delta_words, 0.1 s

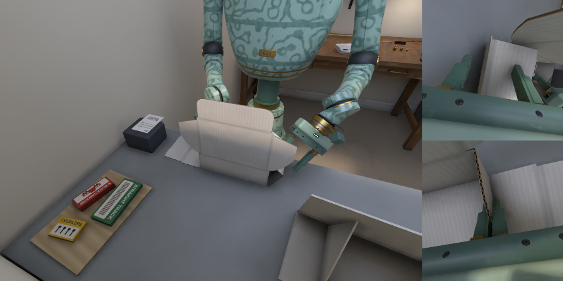R -36 536 573, -20 85 -49, -92 1 39, 2. L 214 471 464, -63 74 -26, -77 -54 33, 63. Base. Camera 559, -2 64 77, 100 4 0

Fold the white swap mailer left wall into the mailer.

R right 1 down 4 tipaway 0 close 2 L left 25 down 4 away 10 tipaway 1 tipleft 2 B500500500
